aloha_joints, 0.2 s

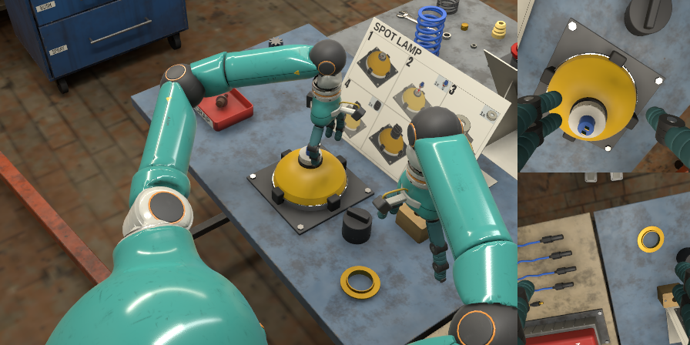R joints 152 49 -87 89 128 -97 -17, 439 -21 320, 0 0 -100, 0 100 0, 126, tips 0 -75 146, 12 74 147, -12 74 147. L joints 94 89 -50 96 -80 102 -111, 505 378 168, 1 -1 -100, -81 -59 0, 78, tips 0 48 145, 12 -47 147, -12 -48 147. Torso joints 387. Base. Camera -66 -562 1193, 28 65 -71, 90 -43 -3
[1.649, 1.549, -0.878, 1.681, -1.404, 1.778, -1.930, 0.62, 0.000, 0.048, 0.145, 0.012, -0.047, 0.147, -0.012, -0.048, 0.147, 2.653, 0.855, -1.522, 1.546, 2.227, -1.689, -0.301, 1.00, 0.000, -0.075, 0.146, 0.012, 0.074, 0.147, -0.012, 0.074, 0.147, 0.387, 0.000, 0.000, 0.000]

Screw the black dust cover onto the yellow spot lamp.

[1.707, 1.487, -0.928, 1.699, -1.405, 1.772, -1.413, 0.63, 0.000, 0.049, 0.145, 0.012, -0.047, 0.147, -0.012, -0.047, 0.147, 2.650, 0.855, -1.523, 1.547, 2.227, -1.686, -0.301, 1.00, 0.000, -0.075, 0.146, 0.012, 0.074, 0.147, -0.012, 0.074, 0.147, 0.388, 0.000, 0.000, 0.000]
